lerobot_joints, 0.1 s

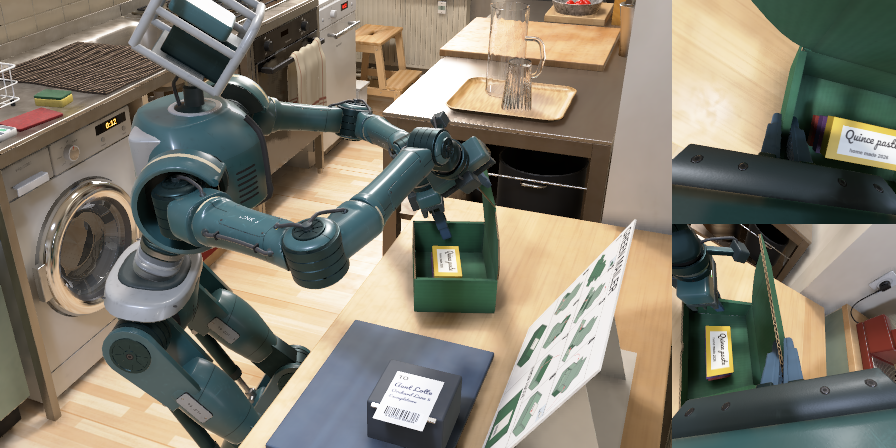R joints 95 41 -80 99 -93 50 -43, 571 -53 1048, 51 61 -61, 77 0 64, 2. L joints 72 33 -75 103 -124 89 66, 520 115 852, 38 0 -92, 0 -100 0, 9. Torso joints 306. Base. Camera 402 -1393 1682, -7 88 -47, 100 7 -2
{"right_j1.pos": 95.3, "right_j2.pos": 41.3, "right_j3.pos": -80.2, "right_j4.pos": 98.6, "right_j5.pos": -92.5, "right_j6.pos": 50.4, "right_j7.pos": -43.2, "right_grip.pos": 2, "left_j1.pos": 72.4, "left_j2.pos": 33.2, "left_j3.pos": -74.7, "left_j4.pos": 103.4, "left_j5.pos": -123.6, "left_j6.pos": 89.4, "left_j7.pos": 65.9, "left_grip.pos": 8, "t1.pos": 306.5, "forward.pos": 0.0, "left.pos": 0.0, "turn_left.pos": 0.0}

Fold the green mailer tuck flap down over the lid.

{"right_j1.pos": 92.8, "right_j2.pos": 45.5, "right_j3.pos": -84.1, "right_j4.pos": 107.7, "right_j5.pos": -114.6, "right_j6.pos": 38.0, "right_j7.pos": -35.3, "right_grip.pos": 0, "left_j1.pos": 72.6, "left_j2.pos": 33.1, "left_j3.pos": -74.7, "left_j4.pos": 103.3, "left_j5.pos": -123.4, "left_j6.pos": 89.6, "left_j7.pos": 65.9, "left_grip.pos": 5, "t1.pos": 304.8, "forward.pos": 0.0, "left.pos": 0.1, "turn_left.pos": 0.0}
